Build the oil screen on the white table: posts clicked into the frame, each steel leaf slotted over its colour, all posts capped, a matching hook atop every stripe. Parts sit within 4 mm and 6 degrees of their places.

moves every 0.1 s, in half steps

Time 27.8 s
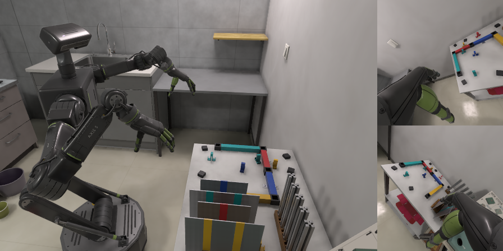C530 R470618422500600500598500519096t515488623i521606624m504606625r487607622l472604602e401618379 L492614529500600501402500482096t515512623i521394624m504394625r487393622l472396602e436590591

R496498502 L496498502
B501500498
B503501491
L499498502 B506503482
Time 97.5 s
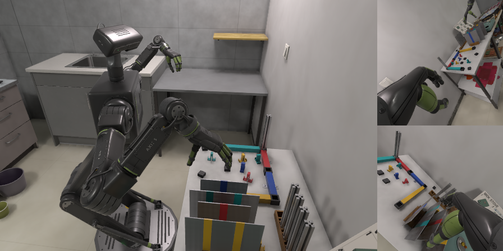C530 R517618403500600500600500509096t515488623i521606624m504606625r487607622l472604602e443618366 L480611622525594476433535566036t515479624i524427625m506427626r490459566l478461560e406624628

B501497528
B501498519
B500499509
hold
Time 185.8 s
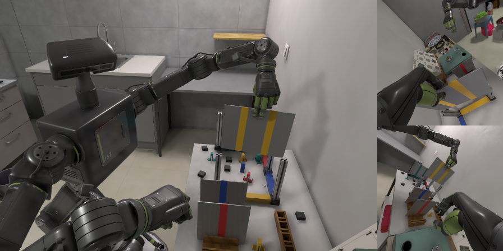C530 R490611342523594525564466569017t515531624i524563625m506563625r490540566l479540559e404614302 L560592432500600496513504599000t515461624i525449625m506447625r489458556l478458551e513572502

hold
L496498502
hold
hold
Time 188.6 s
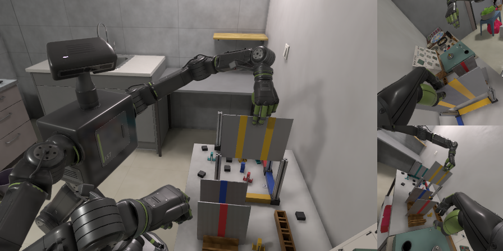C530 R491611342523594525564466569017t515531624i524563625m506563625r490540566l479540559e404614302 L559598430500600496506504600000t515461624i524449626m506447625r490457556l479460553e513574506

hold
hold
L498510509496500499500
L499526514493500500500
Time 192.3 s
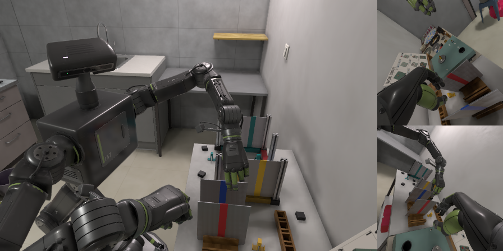C530 R491611342523594525564466569017t515531624i524563625m506563625r490540566l479540559e404614302 L534638394520598494512503599020t515471625i524435626m506436625r490459566l479461560e517579496

L445514423500502487500
L458518446500500490500
L474520468500500493500
L488514489
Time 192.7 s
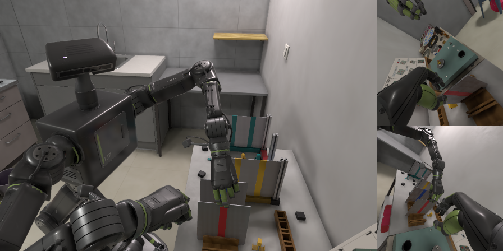C530 R490611342523594525564466569017t515531624i524563625m506563625r490540566l479540559e404614302 L527642383526596495513502599020t515471625i524435626m506435625r490460566l479461560e516573483

hold
L498498503
hold
L499502502t500494500i500506500m500505500
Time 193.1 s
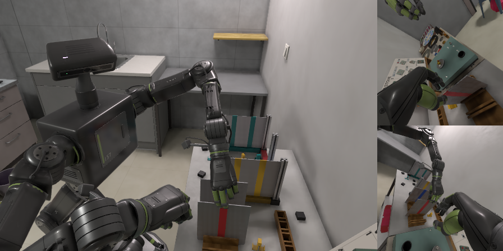C530 R490611342523594525564466569017t515531624i524563625m506563625r490540566l479540559e405614302 L527642383526596495513502599020t515471625i524435626m506436625r490460566l479461560e516573482

L500522503e502506494
L502542507i500506500e504512491
L500544507t500495500i500507500m500505500
L499532504t500495500i500506500m500505500
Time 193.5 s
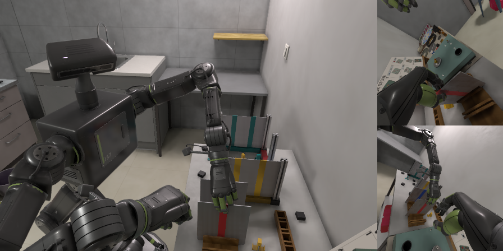C530 R490611342523594525564466569017t515531624i524563625m506563625r490540566l479540559e404615302 L527650383526597495513502599006t515464625i524443626m506442625r490460566l479461560e517575480

L500514503t500495500i500507499
Lt500495500i500505499m500505500
Lt500499500i500502500m500505500
L498498503t500497499i499502499m501500500
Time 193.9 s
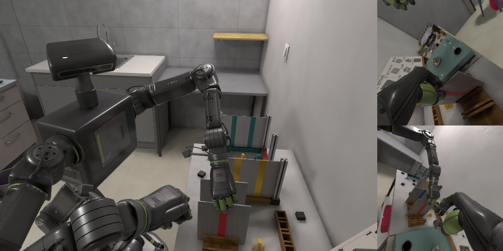C530 R490611342523594525564466569017t515531624i524563625m506563625r490540566l479540559e404614302 L527652383526596495513502599000t515462625i524447626m506447626r490460566l479461560e517576480

Lt501490497i498505498m500502498r500500499l500500499
Lt502483494i498508497m500504497r500500497l500500497
Lt502480492i498510496m499507496l501500497
Lt502482493r500500497
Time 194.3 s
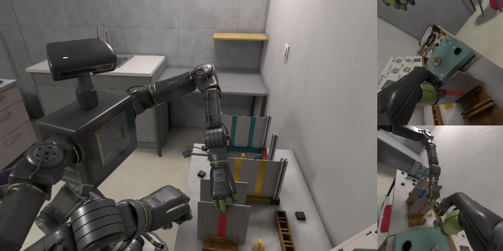C530 R490611342523594525564466569017t515531624i524563625m506563625r490540566l479540559e404614302 L527652383526597495513502599000t515459624i525447626m506446625r490460563l479461557e517576480

L499488502i497511496r500500497l501499497
L499476502
L500454503r500500497
L499432504500496497500r500499497l500500498e488468509
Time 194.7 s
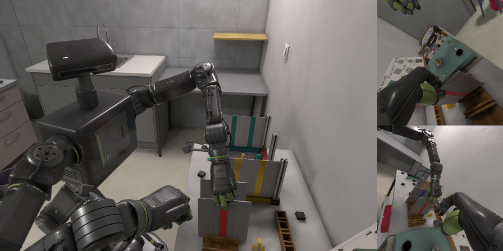C530 R490611342523594525564466569017t515531624i524563625m506563625r490540566l479540559e404615302 L527645383526596495513502599000t515460624i524447626m506446625r490460560l479460554e516575481

L501410506500490497500e480452510
L502398507500486497500t502482493r500499497l500499498e474446511
L508392513501480496500
L513390520499476494500
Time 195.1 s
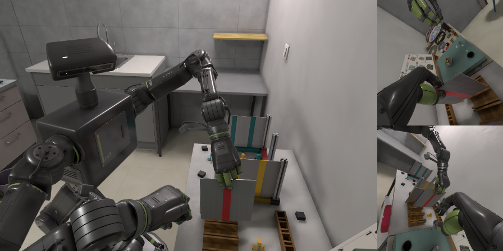C530 R490611342523594525564466569017t515531624i524563625m506563625r490540566l479540559e404614302 L529624385529596498500502600000t515460624i524448626m506446625r490459557l479459552e511564484

L521394529499476494500m500508496r500499499l500499499
L531400539499474494500e469458527
L540410550498474496500e470464533
L547420561498474496500r499499499e474474538
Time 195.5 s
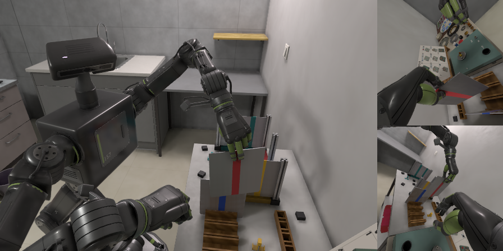C530 R490611342523594525564466569017t515531624i524563625m506563625r490540566l479540559e404614302 L536604394532595503482503598000t515460624i524448626m507446625r490458556l478458551e505555491

L553434573498472496500e479484541
L558446579500470497500e482490544
L559458585500470497500e485496544
L561466589497470498500e486500545
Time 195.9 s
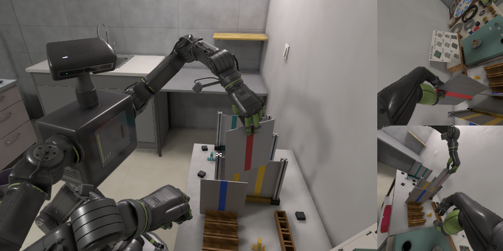C530 R490611342523594525564466569017t515531624i524563625m506563625r490540566l479540559e404614302 L549593411533594509461505592000t515460624i524448626m507446625r489457556l478458551e501552500

L558476592497468498500e488504546
L556480595497468498500e487506543
L553484598498468499500
L552486600498466499500e497524543
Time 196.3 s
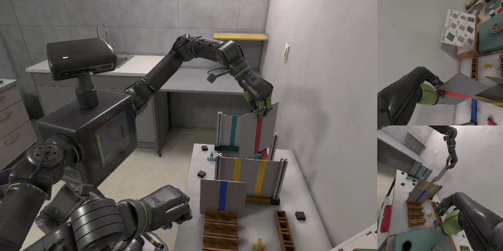C530 R490611342523594525564466569017t515531624i524563625m506563625r490540566l479540559e404615302 L561590431531594514440508580000t515460624i524448626m507446625r489457556l478458551e498554511

L551490601497466500500e500524540
L549494600497466500500
L551494599499466502500
L551494599498466503500e506528525
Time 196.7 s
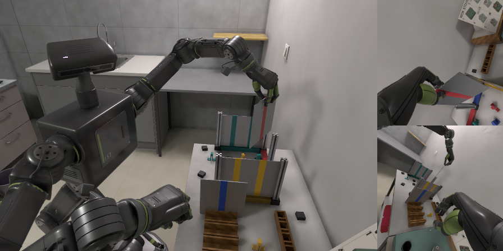C530 R491611342523594525564466569017t515531624i524563625m506563625r490540566l479540559e404614302 L572588453526595519422509562000t515460624i524448626m507446625r489457556l478458551e497559519

L552496597498466503500e507526520
L556500595499466502500e504516511
L559500595499468502500
L560500593498468503500
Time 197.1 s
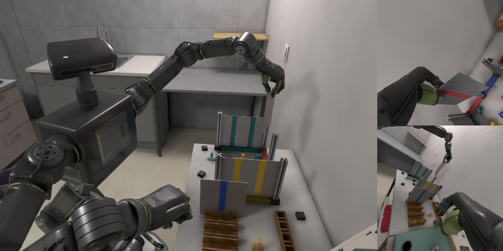C530 R491611342523594525564466569017t515531624i524563625m506563625r490540566l479540559e404614302 L585589473518596522409508541000t515460624i524448626m507446625r489457556l478458551e498563522

L560500590499468504500
L557502584500470503500
L550508570500474503500t504482493
L539510557500478503500
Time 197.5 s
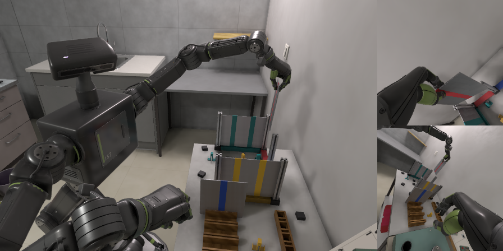C530 R491611342523594525564466569017t515531624i524563625m506563625r490540566l479540559e404614302 L596591490510596525402505520000t515460624i524448626m507446625r489457556l478458551e502566518

L527508538500486500500
L514504521500492500500
L504500508
L497498500501498498500
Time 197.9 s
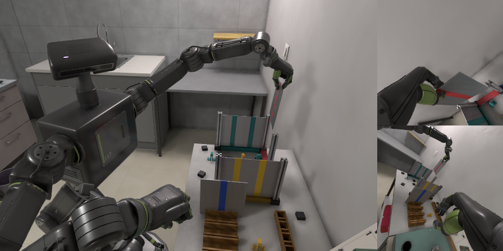C530 R491611342523594525564466569017t515531624i524563625m506563625r490540566l479540559e404614302 L600592494508596525401504515000t515460624i524448626m507446625r489457556l478458551e505567516

hold
L497496500
Ll501501501
hold
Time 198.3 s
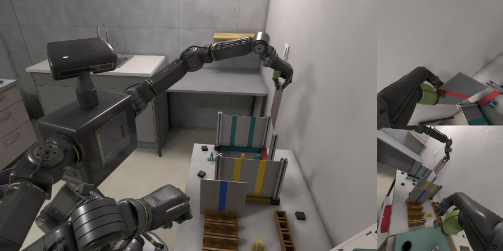C530 R491611342523594525564466569017t515531624i524563625m506563625r490540566l479540559e404614302 L600592494509596525401505515000t515460624i524448626m507446625r489457556l478459551e504567516

hold
Ll501501501
hold
Ll501501501
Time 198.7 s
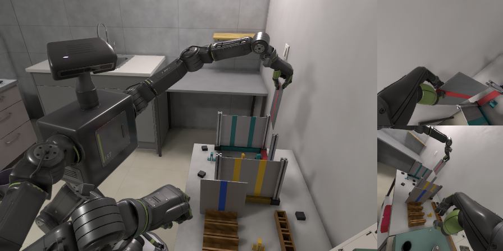C530 R491611342523594525564466569017t515531624i524563625m506563625r490540566l479540559e404614302 L600592494509596525401505515000t515460624i524448626m507446625r489457556l479460552e504567516

hold
hold
hold
hold
